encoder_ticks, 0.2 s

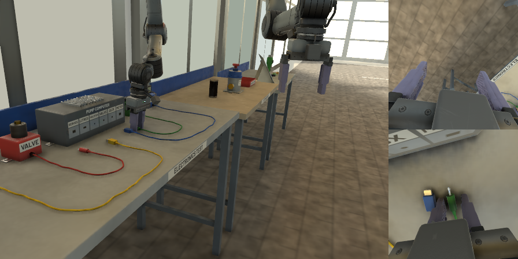R joints -21 -3 -3 95 32 -74 88, 267 -264 14, -4 -8 -100, -90 45 0, 30. L joints 33 -2 4 70 -16 -104 14, 607 231 257, 0 0 -100, 0 -100 0, 94. Torso joints 685. Base. Camera 1411 -63 404, -95 2 -32, 0 100 5
1808,2014,2009,3127,2413,1207,3046,30,2425,2025,2091,2849,1866,866,2202,94,685,0,0,2048

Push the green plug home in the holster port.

1808,2014,2009,3127,2413,1207,3047,0,2425,2025,2091,2849,1866,866,2202,94,685,0,0,2048
